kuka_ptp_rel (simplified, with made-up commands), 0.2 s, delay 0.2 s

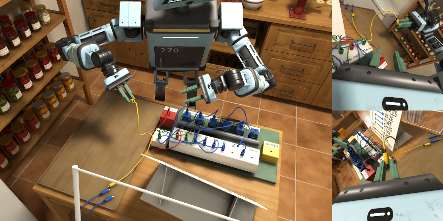R joints 82 70 -45 128 -102 52 21, 511 -221 231, 61 57 -56, 61 -78 -13, 13. L joints 79 31 -41 108 -84 62 0, 498 11 235, 8 -92 -38, -87 -25 43, 34. Torso joints 419. Base. Camera 1311 -75 1023, -68 0 -73, 0 100 1

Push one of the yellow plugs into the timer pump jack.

R: PTP_REL {A1 -2.10, A2 -0.10, A3 -0.28, A4 1.37, A5 -1.88, A6 -4.51, A7 -2.95}
R: GRIP(0.0)
L: PTP_REL {A1 -0.43, A2 -6.02, A3 -1.58, A4 -4.01, A5 -0.15, A6 -3.01, A7 0.22}
